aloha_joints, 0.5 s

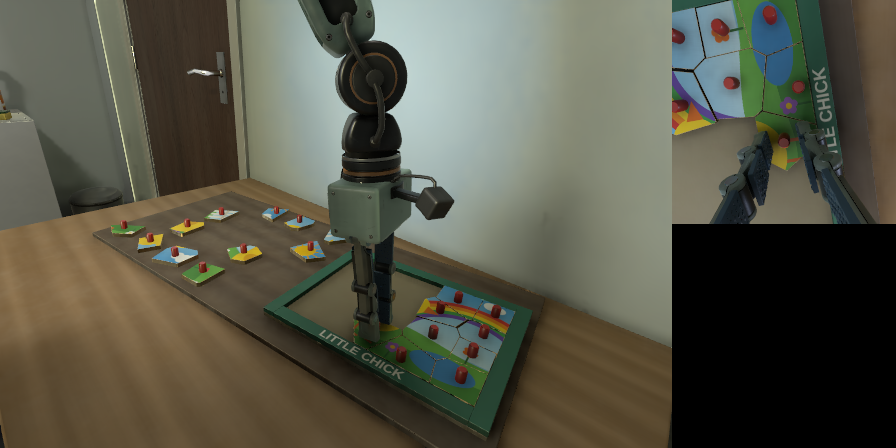R joints 1 51 -23 107 30 24 34, 479 -190 769, 3 -12 -99, -98 -21 0, 28. Torso joints 358. Base. Camera 168 -403 1061, 67 62 -41, 69 -72 4
[0.022, 0.883, -0.402, 1.872, 0.524, 0.416, 0.601, 0.20, 0.358, 0.000, 0.000, 0.000]

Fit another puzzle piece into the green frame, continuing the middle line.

[-0.046, 0.817, -0.421, 1.921, 0.501, 0.439, 0.621, 0.20, 0.358, 0.000, 0.000, 0.000]
